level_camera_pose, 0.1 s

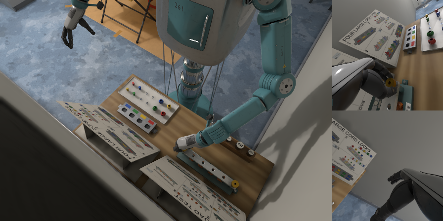R -384 633 699, 0 100 0, -74 0 -68, 96, tips 15 -12 123, 21 106 124, 4 106 125. L 71 881 276, -1 100 0, 99 1 14, 23, tips 15 -28 125, 24 -65 126, 6 -66 125. Base. Camera 974, -1 88 47, 100 1 0
R404658425500600500426500432096t500500500i500500500m500500500 L518720319499600500599501514023t500500500i500500500m500500500 B500500500

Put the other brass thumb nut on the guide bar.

R404658425500600500427500432096 L517720319499600500599501513008t500489497i499505498m500503499
